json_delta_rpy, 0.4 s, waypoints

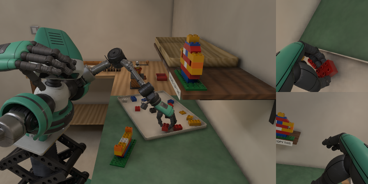R 405 -440 464, 58 42 -70, 80 -12 58, 96, tips 15 -12 123, 21 106 124, 4 106 125, -13 107 122, -28 104 102. L 649 92 37, 2 18 -98, -99 14 0, 25, tips 15 -26 124, 24 -67 125, 6 -67 125, -10 -40 63, -21 -39 57. Base. Camera 683 -865 621, -17 91 -39, 98 19 1

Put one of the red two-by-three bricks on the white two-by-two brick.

{"right": {"position": {"x": -1.0, "y": -0.2, "z": 0.5}, "rotation": {"roll": -0.1, "pitch": -0.1, "yaw": 0.0}, "index": {"index_x": 0.0, "index_y": -0.1, "index_z": 0.0}, "middle": {"middle_x": 0.0, "middle_y": -0.1, "middle_z": 0.0}, "ring": {"ring_x": 0.0, "ring_y": -0.1, "ring_z": 0.0}}, "left": {"position": {"x": -48.6, "y": -65.2, "z": 56.5}, "rotation": {"roll": -0.2, "pitch": -0.1, "yaw": 1.3}, "grip": 0.11, "thumb": {"thumb_x": 3.6, "thumb_y": -34.6, "thumb_z": -14.4}, "index": {"index_x": -1.9, "index_y": 16.5, "index_z": -5.0}, "middle": {"middle_x": -1.0, "middle_y": 18.0, "middle_z": -8.0}, "ring": {"ring_x": 0.0, "ring_y": 0.0, "ring_z": -3.5}, "little": {"little_x": 0.7, "little_y": -0.8, "little_z": -3.0}}}
